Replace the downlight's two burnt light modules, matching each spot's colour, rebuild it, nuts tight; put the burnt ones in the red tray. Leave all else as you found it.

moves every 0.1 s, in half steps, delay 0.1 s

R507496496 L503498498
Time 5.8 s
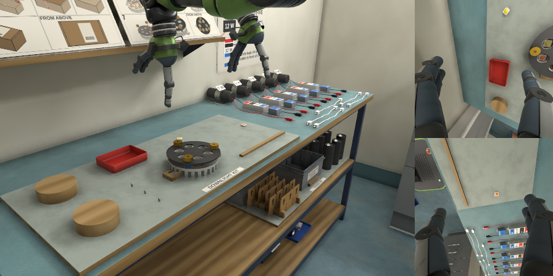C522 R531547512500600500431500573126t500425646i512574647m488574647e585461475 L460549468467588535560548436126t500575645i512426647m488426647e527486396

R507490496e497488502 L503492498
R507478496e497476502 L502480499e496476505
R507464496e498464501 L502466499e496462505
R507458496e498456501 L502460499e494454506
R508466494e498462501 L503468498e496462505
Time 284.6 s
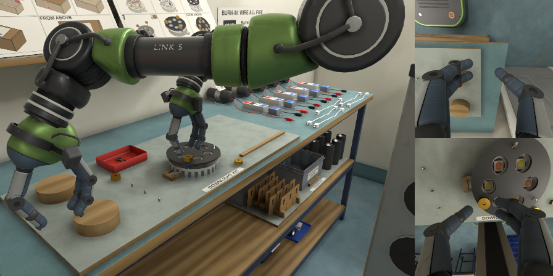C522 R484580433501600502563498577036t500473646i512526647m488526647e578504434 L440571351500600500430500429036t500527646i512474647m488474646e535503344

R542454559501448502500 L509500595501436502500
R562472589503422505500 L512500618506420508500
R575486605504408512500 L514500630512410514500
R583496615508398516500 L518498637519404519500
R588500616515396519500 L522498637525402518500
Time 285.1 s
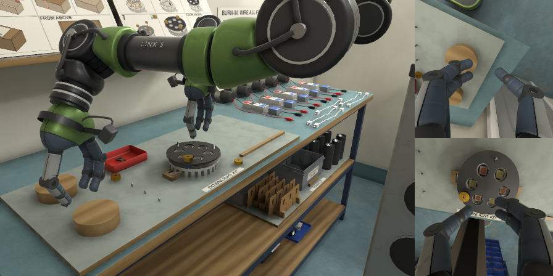C522 R492572445497600503533498595036t500473646i512526647m488526647e582505434 L441572370496600502467501406036t500527646i512474647m488474646e524504344

R588500616524394519500 L534498634532398515500
R588500616532396517500 L544498631539396509500
R587500615540396511500 L559498625543392500500
R587500615545398504500 L569498620547392491500
R587500615545398492500 L584498609543392480500
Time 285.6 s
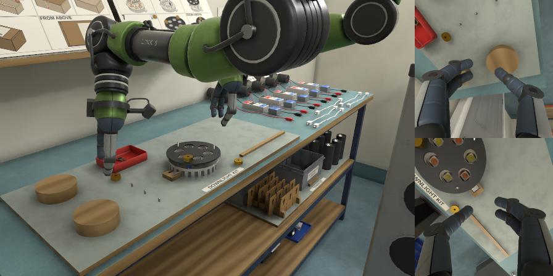C522 R508572469478597510463482591036t500473646i512526647m488526647e587505433 L447571398479597514535521409036t500527646i512474647m488474646e516505348

R589500614542398480500 L594498602539392471500
R594500611531396468500 L605498592527392461500
R601500603520394456500 L612498586515392456500
R613500590511394451500 L619498580505392453500
R621498577503394453500 L619498577497392456500
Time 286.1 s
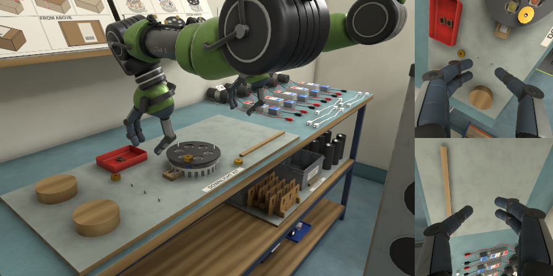C522 R526572492477596517411473537036t500473646i512526647m488526647e588505432 L465571419481596520590525465036t500527646i512474647m488474646e516505348

R631498560495396460500 L623498576491392462500
R640498547490398464500 L623498576486392469500
R644498533488400472500 L625496575485390476500
R645500523490402481500 L626496576486390482500
R640498517494408488500 L625498575492390489500
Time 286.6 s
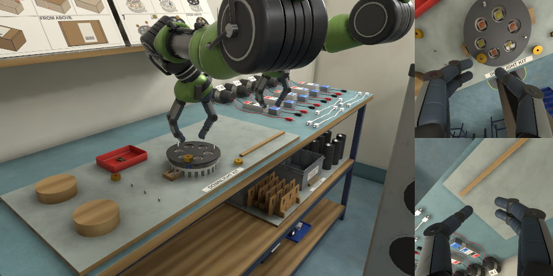C522 R552572505495600503406496467036t500473646i512526647m488526647e590505428 L489572434495600504593504537036t500527646i512474647m488474646e515505349

R628498512498416492500 L622500574499390494500
R604498509503434496500 L615514569504396498500
R576498508504450498500 L603530563506408499500
R545498504504470498500 L574560547506436499500
R522498502 L544582529506462499500
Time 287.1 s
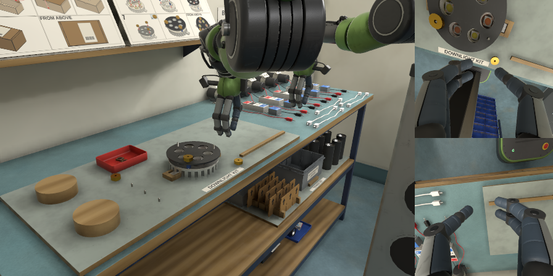C522 R576572507499600498436498423036t500473646i512526647m488526647e594503414 L513574448498600496543504590036t500527646i512474647m488474646e515505349

L518586513
R502500499 L506572503
L502546499502498499500
hold
hold
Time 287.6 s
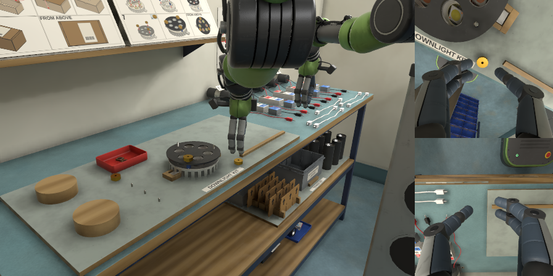C522 R579572508500600499441499419036t500473646i512526647m488526647e593502412 L519588452499600498528502596036t500527646i512474647m488474646e515505354

hold
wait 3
L498500496
R498500496
hold
hold
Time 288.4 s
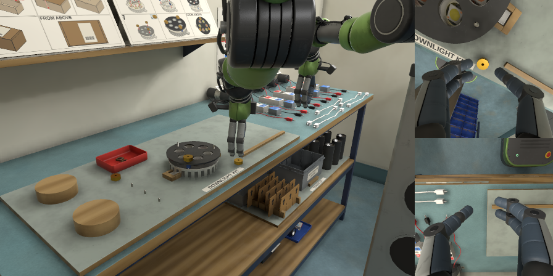C522 R579572508500600499441499419036t500473646i512526647m488526647e593502412 L518589452500600498528502596036t500527646i512474647m488474646e515505354

R501498497
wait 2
L502510499
L504522498
L504534498501502502500
L503536496t500495500i500505500m500504501
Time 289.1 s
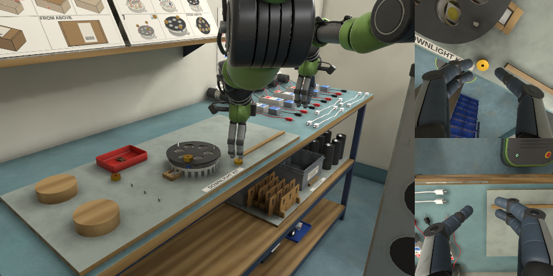C522 R579572508500600499441499419036t500473646i512526647m488526647e593502412 L519592452500600498528502596036t500527646i512474647m488474646e515505355

L503532496t500487500i500512500m500511501
L501526497i500512500m500512500
Lt500497499i500503499m500503499
Lt500493497i500506498m500506498
Lt500489495i500509497m500509497
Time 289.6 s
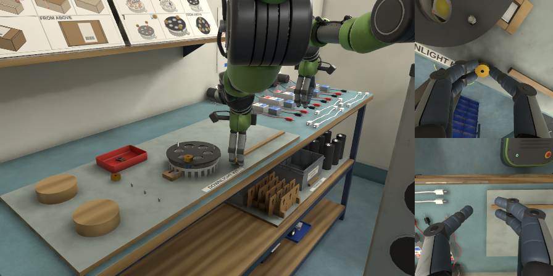C522 R579572508500600499441499419036t500473646i512526647m488526647e593502412 L519597451499600498529502596019t500518646i512482647m488482647e515504357

Lt500486495i500511497m500511497
hold
L501500497
Lt500489496
hold
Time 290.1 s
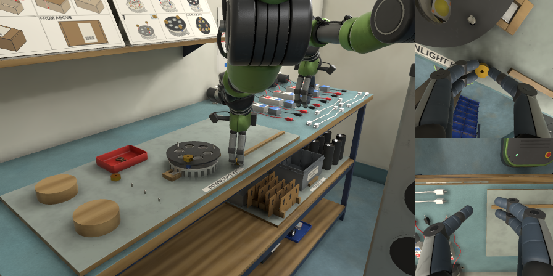C522 R579572508500600499441499419036t500473646i512526647m488526647e593502412 L519597451499600498529502596015t500515645i512483646m488483647e515504357

hold
L501494497
L501486497
L501466497
L500442500
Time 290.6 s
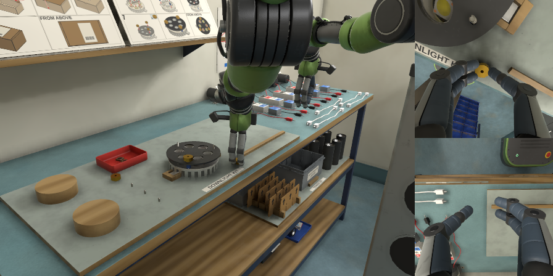C522 R579572508500600499441499419036t500473646i512526647m488526647e593502412 L519596451499600498529502596015t500516645i512483647m488483647e515505357

L495416498500498500500
L484400499500492500500
L454410504500476500500
L425436508500460500500
L417464510500456500500
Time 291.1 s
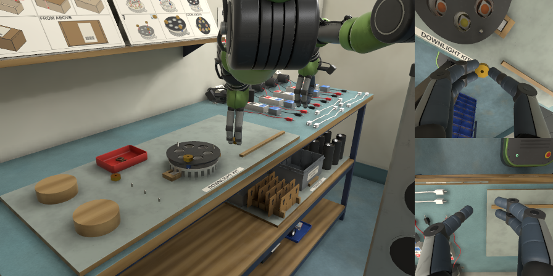C522 R579572508500600499441499419036t500473646i512526647m488526647e593502412 L515580452499600499522502598015t500516645i512484647m488483647e515505352

L428484508500462500500
L455494505500476500500
hold
L493498499
hold
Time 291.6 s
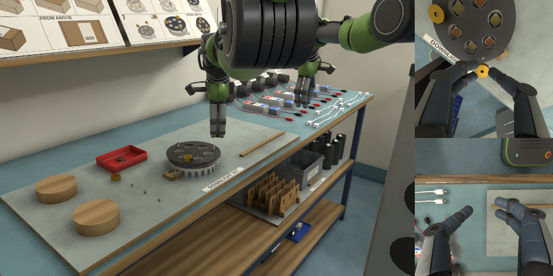C522 R579572508500600499441499419036t500473646i512526647m488526647e593502412 L504577454500600498501502600015t500516645i512484647m488483647e514505353

hold
hold
L499502498
L499506498
L496510497
L496510497
